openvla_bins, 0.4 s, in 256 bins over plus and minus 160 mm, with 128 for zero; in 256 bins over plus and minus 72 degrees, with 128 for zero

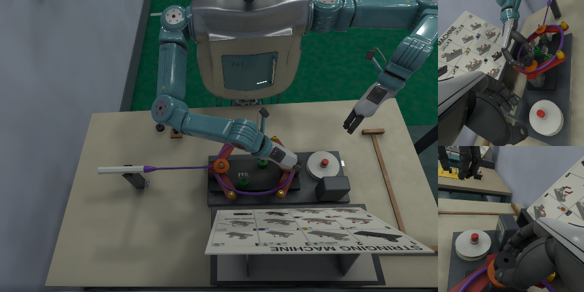R 218 42 843, 34 15 93, 76 54 -36, 29, tips 16 25 124, 24 70 125, 6 69 125. L 409 -73 802, 9 47 88, 68 -67 30, 37, tips 15 -21 124, 24 -72 125, 6 -73 125. Base. Camera 972, -9 -47 -88

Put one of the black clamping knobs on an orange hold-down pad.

129 131 134 129 135 141 37 128 128 128 128 128 128 128 128 128 128 128 128 128 128 128 98 128 128 128 128 128 128 128 128 128 128 128 128
